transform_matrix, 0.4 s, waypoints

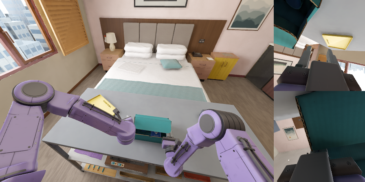R 531 -126 924, 100 4 -5, -4 100 0, 6. L 495 166 1003, 71 31 -64, -50 86 -13, 50. Base. Camera 134 15 1552, 76 14 -64, 18 -98 0
right matrix: -0.053 -0.042 0.998 0.531 0.001 0.999 0.042 -0.126 -0.999 0.003 -0.053 0.924; gripper: 0.006
left matrix: -0.507 -0.495 0.706 0.495 -0.407 0.859 0.310 0.166 -0.760 -0.130 -0.637 1.003; gripper: 0.050
base: 0.000 0.000 0.000

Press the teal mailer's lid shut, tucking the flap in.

right matrix: -0.052 -0.042 0.998 0.531 0.001 0.999 0.042 -0.126 -0.999 0.003 -0.052 0.923
left matrix: -0.504 -0.738 0.449 0.514 -0.653 0.666 0.361 0.166 -0.565 -0.111 -0.817 1.044
